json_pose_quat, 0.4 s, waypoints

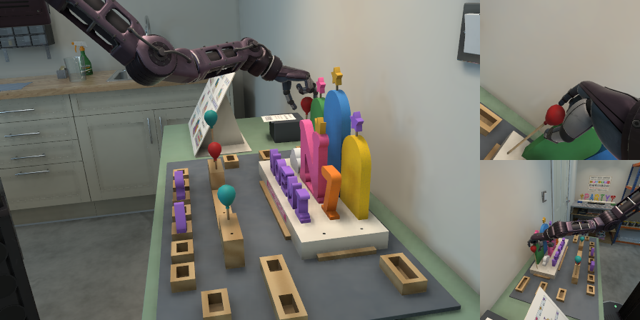R 666 -261 215, 30 -15 -94, 85 -41 34, 32, tips 13 9 105, 12 69 105, 6 37 59, -8 34 51, -18 33 46. Base. Camera -62 -1059 463, 51 79 -36, 83 -56 -6
{"arm": {"position": [0.666, -0.261, 0.215], "rotation": [0.146, 0.835, 0.523, 0.091], "gripper": 0.032, "thumb": [0.013, 0.009, 0.105], "index": [0.012, 0.069, 0.105], "middle": [0.006, 0.037, 0.059], "ring": [-0.008, 0.034, 0.051], "little": [-0.018, 0.033, 0.046]}, "base": [0.000, 0.000, 0.000]}

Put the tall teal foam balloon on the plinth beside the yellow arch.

{"arm": {"position": [0.666, -0.260, 0.226], "rotation": [0.147, 0.835, 0.523, 0.091], "thumb": [0.013, 0.008, 0.105], "index": [0.013, 0.070, 0.105], "middle": [0.005, 0.037, 0.062], "ring": [-0.008, 0.034, 0.053], "little": [-0.018, 0.034, 0.047]}}
